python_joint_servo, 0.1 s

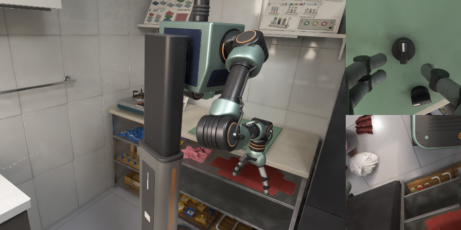R joints -52 19 135 12 -81 -76, 153 -276 867, 0 0 -100, 0 100 0, 126, tips 0 -75 146, 12 74 147, -12 74 147. L joints 28 0 63 0 -92 70, 566 236 863, 0 0 -100, -34 -94 0, 42, tips 0 30 146, 12 -28 146, -12 -29 147. Torso joints 837. Base. Camera -616 -761 1446, 56 76 -34, 81 -58 5
right.servo_j([-0.909, 0.330, 2.359, 0.201, -1.421, -1.335])
right.gripper.move(0.126)
right.move_thumb(0.000, -0.075, 0.146)
right.move_index(0.012, 0.074, 0.147)
right.move_middle(-0.012, 0.074, 0.147)
left.servo_j([0.497, -0.004, 1.103, -0.005, -1.603, 1.224])
left.gripper.move(0.042)
left.move_thumb(0.000, 0.030, 0.146)
left.move_index(0.012, -0.028, 0.146)
left.move_middle(-0.012, -0.029, 0.147)
torso.move(0.837)
base.move(0.000, 0.000, 0.000)

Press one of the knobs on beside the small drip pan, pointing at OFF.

right.servo_j([-0.910, 0.329, 2.360, 0.200, -1.420, -1.335])
left.servo_j([0.515, -0.004, 1.049, 0.003, -1.559, 1.285])
